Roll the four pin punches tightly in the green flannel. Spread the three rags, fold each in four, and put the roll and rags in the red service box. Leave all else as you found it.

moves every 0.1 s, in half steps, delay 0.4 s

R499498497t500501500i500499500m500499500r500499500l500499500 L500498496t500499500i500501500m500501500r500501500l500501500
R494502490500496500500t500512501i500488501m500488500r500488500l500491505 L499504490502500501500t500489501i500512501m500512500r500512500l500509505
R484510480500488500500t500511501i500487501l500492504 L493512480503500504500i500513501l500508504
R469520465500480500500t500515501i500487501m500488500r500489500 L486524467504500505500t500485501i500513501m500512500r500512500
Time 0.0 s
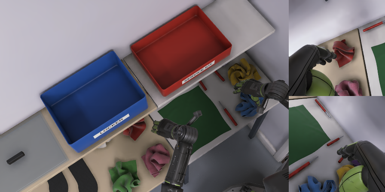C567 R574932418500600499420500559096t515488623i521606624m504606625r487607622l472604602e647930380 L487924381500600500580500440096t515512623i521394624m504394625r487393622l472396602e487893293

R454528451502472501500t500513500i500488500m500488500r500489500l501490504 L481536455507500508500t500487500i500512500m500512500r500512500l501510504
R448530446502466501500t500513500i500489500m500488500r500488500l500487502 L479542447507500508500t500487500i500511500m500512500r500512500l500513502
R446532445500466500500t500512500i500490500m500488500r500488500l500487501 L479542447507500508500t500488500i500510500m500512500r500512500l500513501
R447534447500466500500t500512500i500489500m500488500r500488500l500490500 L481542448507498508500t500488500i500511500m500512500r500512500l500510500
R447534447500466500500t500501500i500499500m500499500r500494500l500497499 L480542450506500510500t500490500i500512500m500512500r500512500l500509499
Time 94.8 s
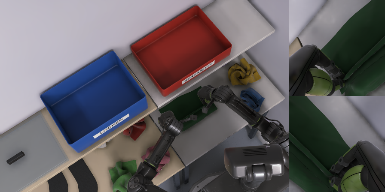C567 R531977431510599489430514570000t515536623i523547625m503545624r487547622l473549610e603952382 L489976404504599487536486408000t515462625i522451625m508450627r488453622l472451609e455928322

R505498496499500497500 L501498494498500499500
R506498494497500496500 L502498492497500498500
R506498494497500496500 L502500492495500497500
R507498492497500496500 L502500492
R507498492497500496500 L503498490496500500500
R507498492496502495500 L504498489494500499500
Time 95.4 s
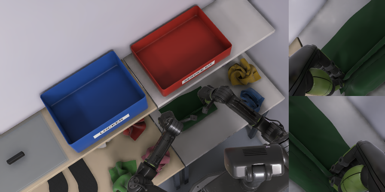C567 R531977431510599490430515570000t515536623i523547625m503545624r487547622l473549610e603952381 L489976404505599487536486408000t514462625i522450625m503452626r488453622l472451609e455928322

R507498492 L503500490495502497500
R506498494497500496500 L502500492497502498500
R507498492496500495500 L503500490496500500500
R507498492496500495500 L504500489496500500500
R508498493497500496500 L503500490495500497500
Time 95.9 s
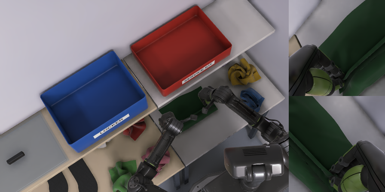C567 R532977429513598486431519570000t515536623i523547625m503545624r487547622l473549610e603952382 L490976402507598482535481408000t514462625i522450625m503452626r488453622l472451609e455928322

R506498494497500496500 L502500492
R505498496 L501500494497500501500e496494503
hold
hold
hold
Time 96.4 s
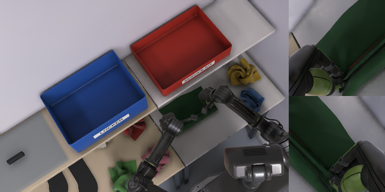C567 R533977427516597483432523569000t515536623i523547625m503545624r487547622l473549610e602951382 L491976400509597479534477409000t514461625i522450625m503452626r488453622l472451609e455928322

R503498499502500501500 L497498498502500501500
R501498503503498502500 L496496500
R500496504505498503500 L496496503503500502500
R499494506504500505500 L495496504507500504500
R499494506504500505500 L494494506508500502500
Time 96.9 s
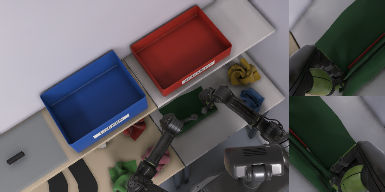C567 R534977427517597483432524569000t515536623i523547625m503545624r487547622l473549610e602951382 L491976400509597478534476409000t514461625i522450625m503452626r488453622l472451609e455927323

R498494508506500506500 L493494505508500502500
R498494508506500506500 L493494505507500504500
R496496507506498506500 L494496506507500504500
R496496507506498506500 L493496508507500504500
R498498508506500506500 L492498507507500504500
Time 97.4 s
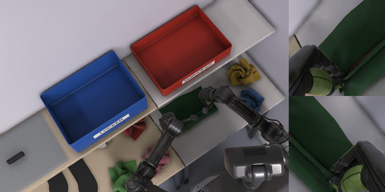C567 R533976428514598486431520569000t515536623i523547625m503545624r487547622l473549610e603952382 L490975402507598482535481408000t514461625i522450625m503452626r488453622l472451609e454927322

R498498508505500503500 L492498507508500502500
R498500508505500503500 L493500505506500501500
R497500510504500505500 L492500507505498503500
R497500510504500505500 L492500507507498504500
R498500508506500506500 L494500506507500504500
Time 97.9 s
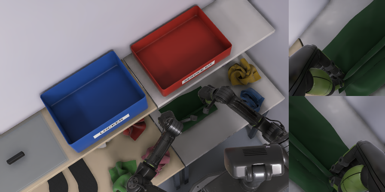C567 R531976431508599491429512570000t515536623i523547625m503545624r487547622l473549610e604952381 L489975404504599488535487407000t514461625i522450625m503452626r488453622l472451609e454927321

R499502506507500504500 L494502506505500503500
R500502504505500503500 L495504504506500501500
R498504503504500505500 L495504502508500502500
R499506502504500505500 L496506500507500504500
R502506501505500503500 L498506499
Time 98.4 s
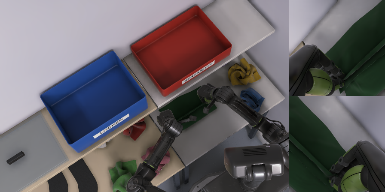C567 R529977434504600496429506570000t515536623i523547625m503545624r487547622l473549610e604952381 L487975407502600494536494407000t514461625i522450625m503452626r488453622l472451609e454928320

R503504499503500502500 L499504497503500502500
L499504497
hold
hold
R503500499
